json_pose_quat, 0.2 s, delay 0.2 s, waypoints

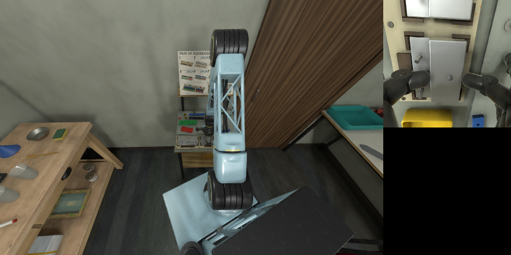R 505 -213 28, 3 -2 -100, 92 -40 4, 46, tips 0 -36 159, 30 95 177, 0 32 161, -30 94 176. Camera 9 170 935, 57 -27 -78, -43 -90 0
{"arm": {"position": [0.505, -0.213, 0.028], "rotation": [0.017, 0.837, 0.547, 0.009], "gripper": 0.046, "thumb": [0.000, -0.036, 0.159], "index": [0.030, 0.095, 0.177], "middle": [0.000, 0.032, 0.161], "ring": [-0.030, 0.094, 0.176]}}

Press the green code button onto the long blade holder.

{"arm": {"position": [0.505, -0.215, 0.049], "thumb": [0.000, -0.035, 0.158], "index": [0.030, 0.124, 0.157], "middle": [0.000, 0.033, 0.160], "ring": [-0.030, 0.125, 0.156]}}
